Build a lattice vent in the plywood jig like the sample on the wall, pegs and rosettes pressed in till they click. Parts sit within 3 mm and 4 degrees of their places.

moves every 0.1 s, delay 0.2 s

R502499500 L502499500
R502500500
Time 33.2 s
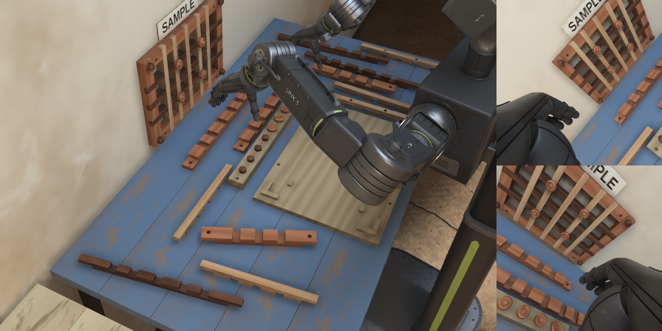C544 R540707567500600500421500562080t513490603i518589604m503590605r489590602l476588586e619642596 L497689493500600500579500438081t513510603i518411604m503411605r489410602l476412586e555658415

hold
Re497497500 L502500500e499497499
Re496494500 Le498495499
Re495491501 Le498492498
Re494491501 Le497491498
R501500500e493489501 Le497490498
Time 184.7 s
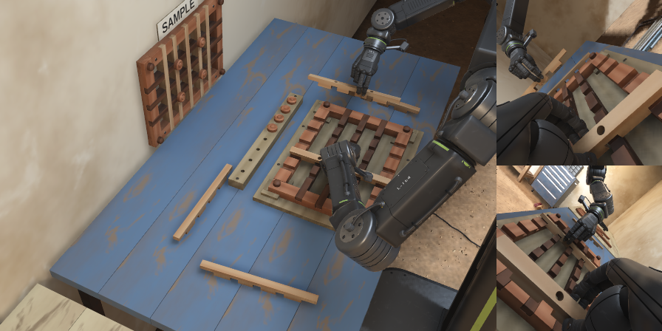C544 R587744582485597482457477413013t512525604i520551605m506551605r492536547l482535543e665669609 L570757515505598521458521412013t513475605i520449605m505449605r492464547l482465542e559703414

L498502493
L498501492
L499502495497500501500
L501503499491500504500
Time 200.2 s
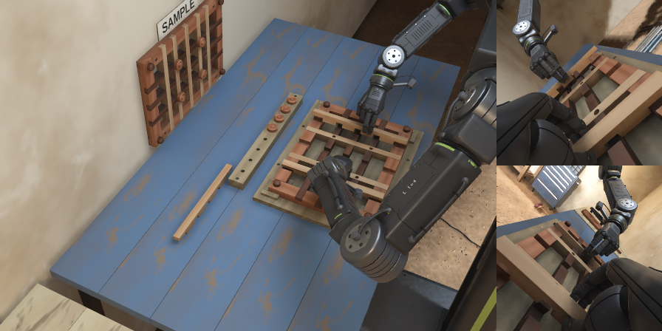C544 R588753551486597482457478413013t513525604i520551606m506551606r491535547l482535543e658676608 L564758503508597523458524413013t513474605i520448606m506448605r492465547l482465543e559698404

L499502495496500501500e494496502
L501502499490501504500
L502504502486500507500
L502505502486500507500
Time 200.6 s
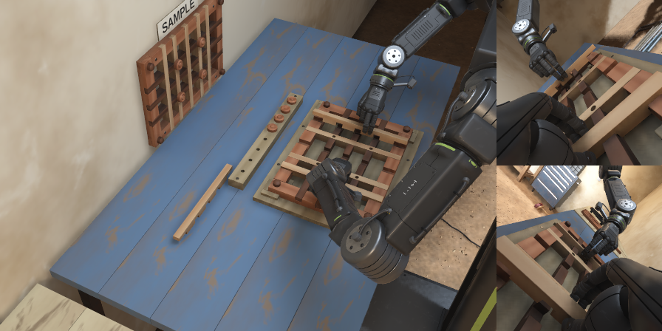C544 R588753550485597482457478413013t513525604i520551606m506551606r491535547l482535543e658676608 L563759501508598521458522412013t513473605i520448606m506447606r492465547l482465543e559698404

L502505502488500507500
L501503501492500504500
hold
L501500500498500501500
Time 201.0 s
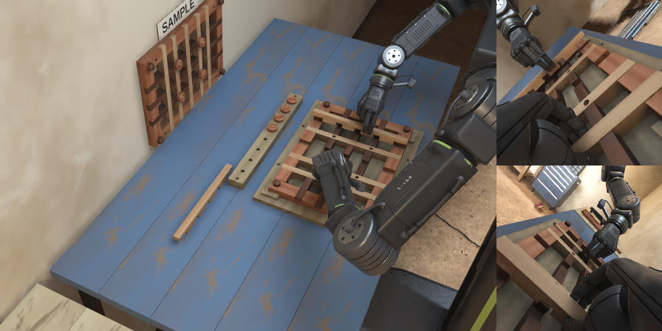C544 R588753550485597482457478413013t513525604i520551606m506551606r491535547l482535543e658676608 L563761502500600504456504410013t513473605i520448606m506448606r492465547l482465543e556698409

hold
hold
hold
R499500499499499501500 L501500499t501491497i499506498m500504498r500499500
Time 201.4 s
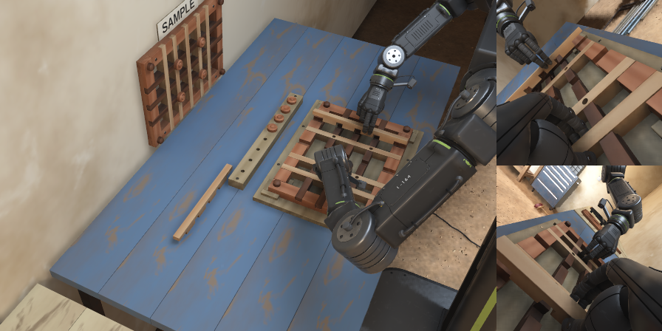C544 R588753550485597482457478413013t513525604i520551606m506551606r491535547l482535543e658676608 L563761502499600503456502410013t513473605i520448606m506448606r492465547l482465543e556699410

R498500498498499501500 L501501499t499500500i500501500m500501500r500500499
L501499499t500501500i500499500m500499500r500501500
R499500499 L500495499t500501500i500498500m500498500r500501500
R499499499499500500500 L500486499t500501500i500497500m500497500
R500499499 L499476499t500502500i500497500m500497500r500499500
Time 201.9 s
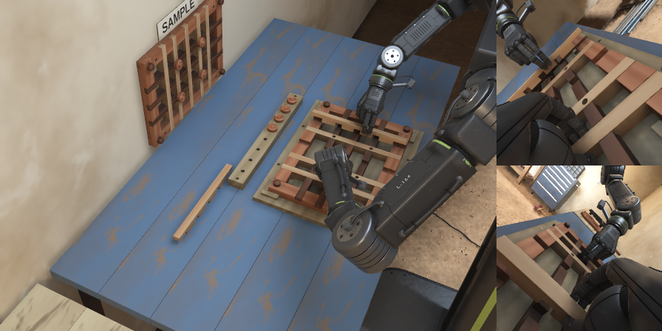C544 R588753550485597481458476413013t513525604i520551606m506551606r491535547l482535543e657677608 L564761502499600502456502410016t512476605i520447606m506447606r492466547l482465543e556699409

L496468499499500500500t500507500i500492500m500493500r500500503l500500502
L490466500499500499500i500494499r500501503l500501503
L481475500498500499500t500504499m500496499r500501506l501502503
L475487499l500501504
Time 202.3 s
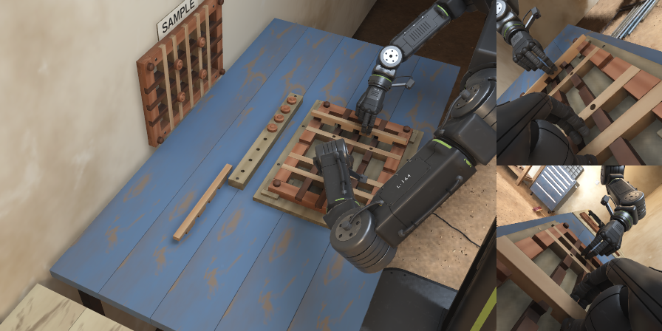C544 R587753550485597480457475413013t513525604i520551606m506551606r491535547l482535543e657677608 L562753502499600502456501410026t512480605i520441606m506441606r492466549l482466544e554695408

L475495498
L480498499r500500502l500500503
L489499499
L496500499500500500500r500500502
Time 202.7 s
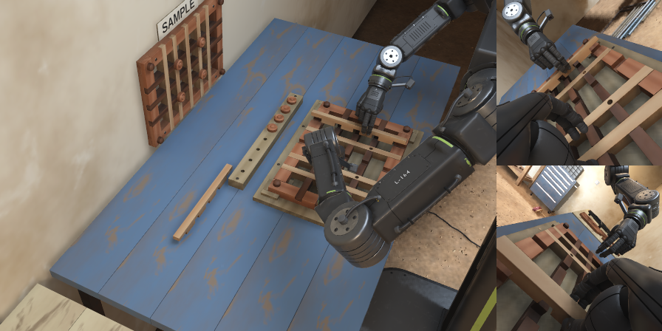C544 R587753550485597480457475413013t513525604i520551606m506551606r491535547l482535543e657677608 L555749502500600501456500410030t512482604i520439605m506439605r492467554l482467548e551693409

hold
Li500501500
hold
hold
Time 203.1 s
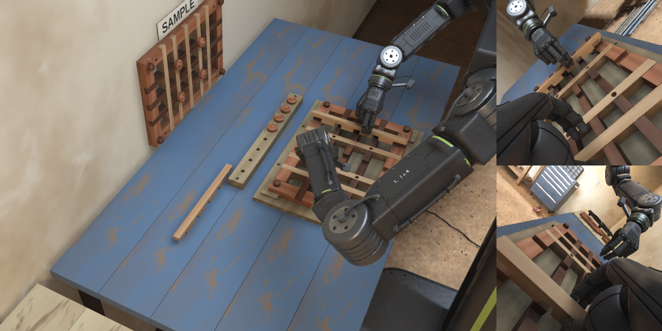C544 R587753550485597480457475413013t513525604i520551606m506551606r491535547l482535543e657677608 L553749502500600500456500410030t512482604i520440605m506439605r492467556l482467550e551693409

R501501500
R501503500
R501505500
R501506499
R501507499
R501507499
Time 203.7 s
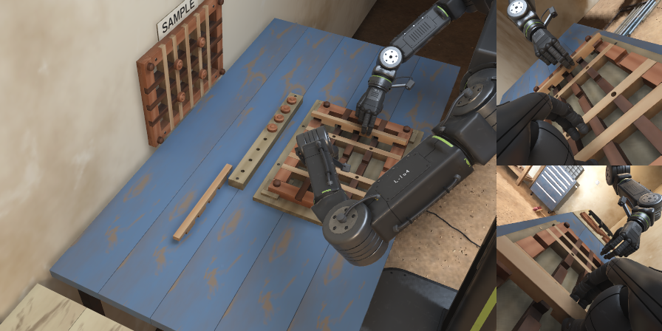C544 R587754550485597480458475413013t513525604i520551606m506551606r491535547l482535543e657678608 L553749502500600500456500410030t512482604i520440605m506439605r492467556l482467550e551693409

R501507500501499501500
R501506500t501517495i499492497r500501499
R502506500
R502504502500500500500
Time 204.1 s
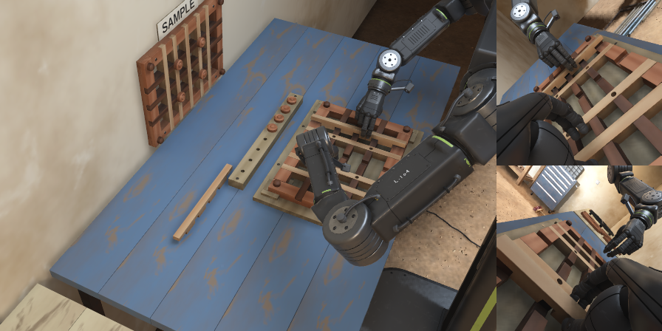C544 R588757550485597480458475413013t513525604i520551606m506551606r491535547l482535543e657679607 L553749502500600500456500410030t512482604i520440605m506439605r492467556l482467550e551693409

R503503504
R504501505
R504501505501500500500
R502502503506500497500
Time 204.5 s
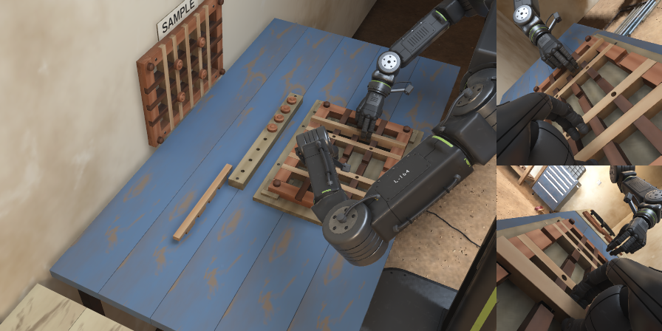C544 R588759551485597480458475413013t513525605i521551605m506551606r491536547l482535543e658680607 L553749502500600500456500410030t512482604i520440605m506439605r492467556l482467550e551693409

R500503499512500494500e480487505
R499504497514500493500
R499505497514500494500
R500504497511500495500
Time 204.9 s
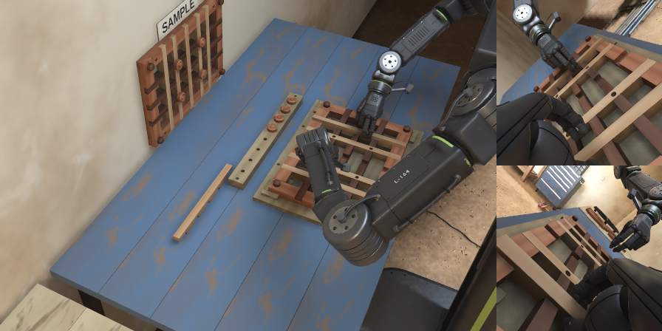C544 R589760552489599488457484411013t513526605i521552605m506551606r491536547l482535543e653677608 L553749501500600500456500410030t512482604i520440605m506439605r492467556l482467550e551692409

R500503498508500497500
Re491497500
hold
hold
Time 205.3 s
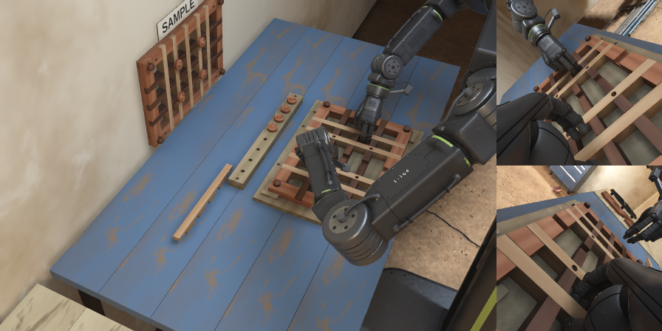C544 R588761552494600500457497410013t513526605i521552605m506551606r491536547l482535543e649676608 L553749502500600500456500410030t512482604i520440605m506439605r492467556l482467550e551692409

hold
Rt501514495 L492499500500495500500
R501501499t500507498i499496499m499496498 L481499499500488500500
R501499499t500499500i500501500m500501500 L465499498500479500500
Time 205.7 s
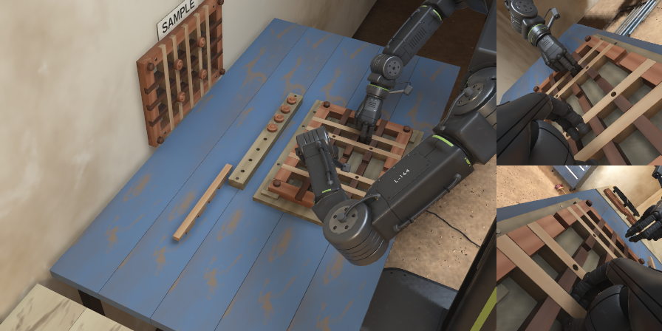C544 R588761552495600500457498410013t513526605i521552605m506551606r491536547l482535543e648675608 L553749501500600500456500410030t512482604i520440605m506439605r492467556l482467550e551692409

R501496499 L453500498500471500500
R501486500t500499500i500502500m500502500 L444500498500466500500
R499476501500501500500t500498500i500502500m500502500 L440499498500463500500
R489468509500507498500t500496500i500504500m500504500 L438499497500461501500
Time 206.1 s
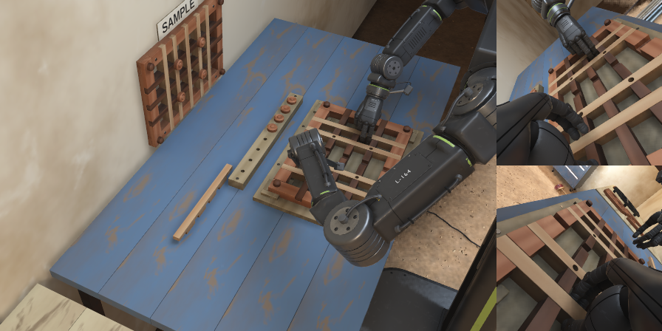C544 R589761552495600500457498410016t513524605i521553605m506553606r491536547l482535543e648675608 L543749501500600500475500403030t512482604i520440605m506439605r492467556l482467550e551692408

R477467518500515497500t500492500i500509500m500510500r500499503l500499503 L437499497500461501500
R461475530499524497500t500491500i500510500m500511499 L436499497500461501500
R450486540499532498500r500498506l501498505 L435499498500461501500
R442494546499536499500i499504500r500499503l500500503e481498499 L436500498500460501500
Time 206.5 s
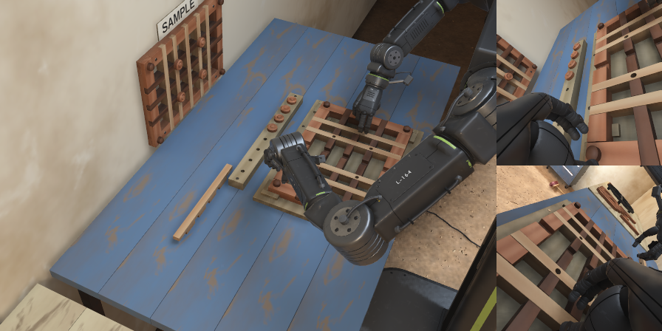C544 R585752554496600501451499413024t513520605i521557605m506557606r491536547l482535543e650671610 L522749501501600500519500402030t512482604i520440605m506439605r492467556l482467550e551692409

R439497548500538499500 L436500498500460501500
R440498548500538500500r500500502l500500501 L437501497500461502500
R442499547500537500500l500500501 L439503497500462502500
R448499542500533501500 L448511498500467502500
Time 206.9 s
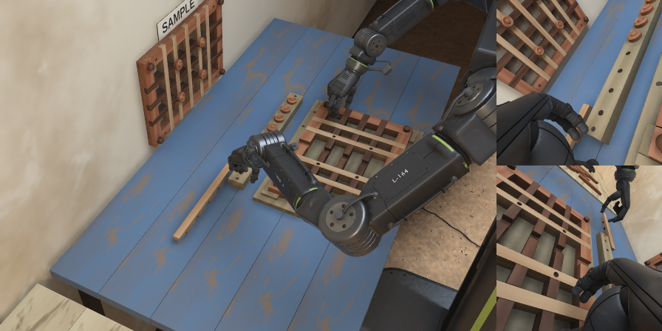C544 R567749569500600500421500438039t513514605i520565605m506566605r492534552l482534548e645670610 L500749500501600500560499420030t512482604i520440605m506439605r492467556l482467550e550695416

R456499536500528501500r500500502l500500501 L459519499500474501500
R467499526501521501500 L476523499499483501500
R478499518501515500500 L489521499e499503519
R488499510501509500500 L497514499
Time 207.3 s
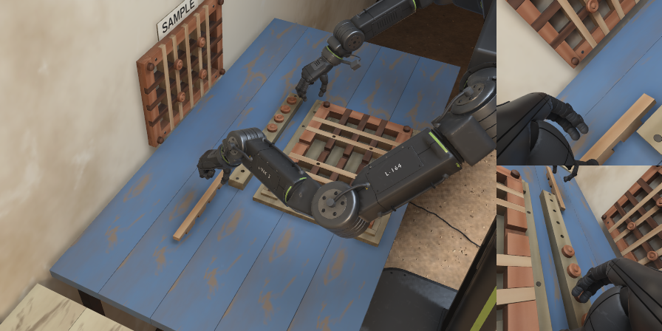C544 R549749584500600499404500473039t513513605i520565605m506566605r492534554l482534549e636672607 L481752499501600500586499449030t512482604i520440605m506439605r492467556l482467550e548698429

hold
hold
hold
hold
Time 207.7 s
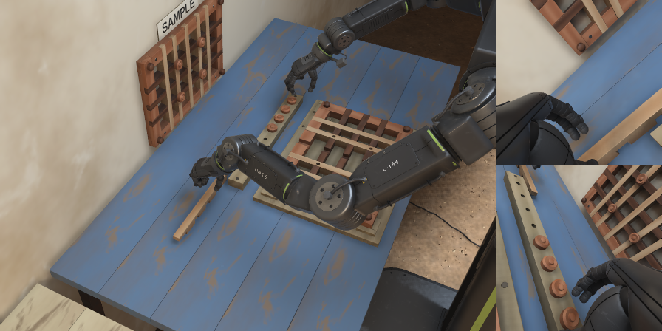C544 R543748588501600500401501486039t513513605i520565605m506566605r492534555l482534549e633674606 L478758499500600500590500456030t512482604i520440605m506439605r492467556l482467550e548699433

L502504500
L502509500
L502514500
L501515500
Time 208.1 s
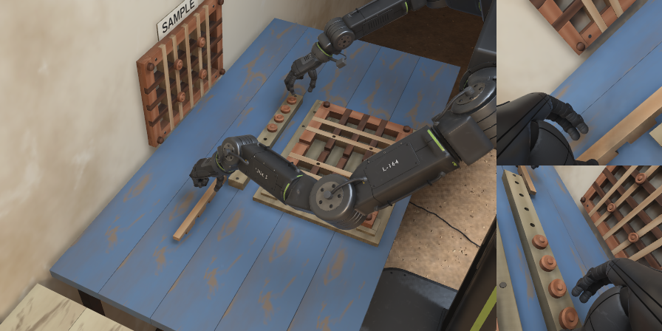C544 R543749589500600500401500487039t513513605i520565605m506566605r492534555l482534549e633674606 L478759499500600500590500456030t512482604i520440605m506439605r492467556l482467550e548699433

L501513499
L501510500501501501500
L501506500
hold
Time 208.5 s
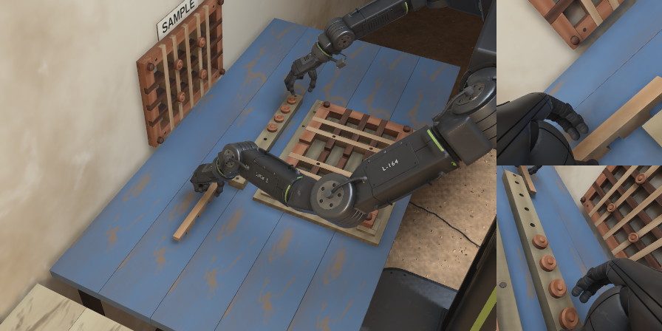C544 R543749589500600500401500487039t513513605i520565605m506566605r492534555l482534549e633674606 L478764500500600500590500456030t512482604i520440605m506439605r492467556l482467550e549700435

L501500499500500500500
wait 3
Lt500496500i500505500m500504500
hold
Li500505500m500504500
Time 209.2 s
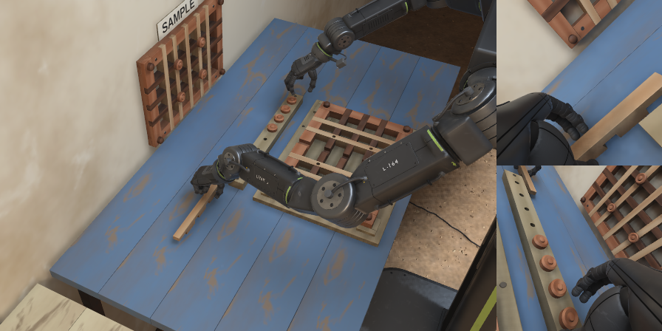C544 R543749589500600500401500487039t513513605i520565605m506566605r492534555l482534549e633674606 L478765500500600500589500455030t512482604i520440605m506439605r492467556l482467550e549701436

Lt500497500i500505500m500504500
Li500505500m500504500
Lt500497500i500505500m500504500
Lt500497501i500506500m500504501
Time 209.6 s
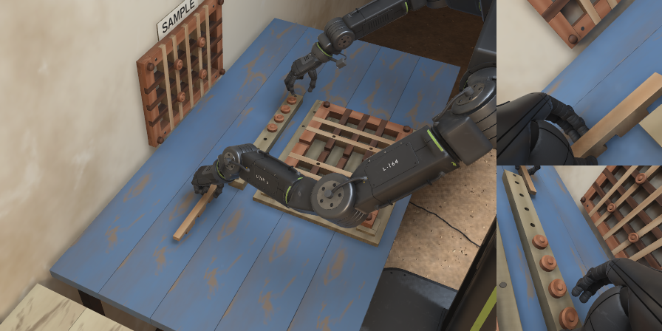C544 R543749589500600500401500487039t513513605i520565605m506566605r492534555l482534549e633674606 L478765500500600500589500455020t513477604i520446605m506444605r492467556l482467550e549701436

Lt500502500i500500499m500504500
Lt500502500i499500499m500505500
Lm500506500
Lt501493499i499504500m499501499
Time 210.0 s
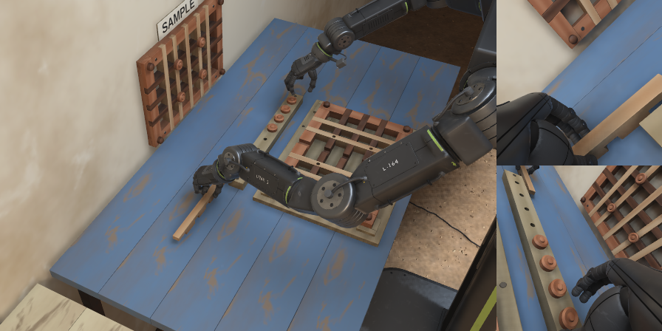C544 R543749589500600500401500487039t513513605i520565605m506566605r492534555l482534549e633674606 L478765500500600500589500455016t512477605i521449606m506448606r492467556l482467550e549701436

Lt501485497i499507499m499503498r500500498l500500499
Lt502479494i499509497m499505496l501500498
Lt502482495m500507497r500500497
R497500502 L501497499i499509497m500508497l501500498
